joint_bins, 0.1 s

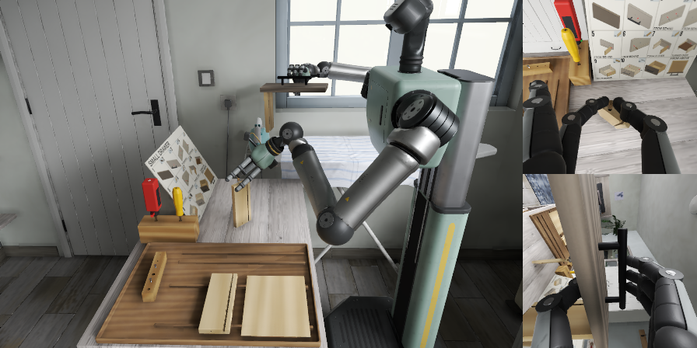R joints 101 115 -94 120 -13 69 86, 377 -342 457, 28 96 -1, 2 1 100, 47, tips 0 -35 145, 23 30 146, 0 30 146, -23 30 146. L joints 39 18 -63 120 37 -93 112, 580 -4 210, 75 -12 -65, -17 -99 -1, 4, tips 0 13 145, 23 -93 137, 0 -8 147, -23 -91 138. Torso joints 742. Base. Camera 453 1106 725, 4 -91 -42, -100 -4 -2

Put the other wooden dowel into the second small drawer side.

128 128 128 128 128 128 128 66 128 128 128 128 128 128 128 128 128 128 128 128 129 128 128 128 128 127 128 0 128 128 128 128 128 128 128 128 128 128 128 128 128 128 128 128
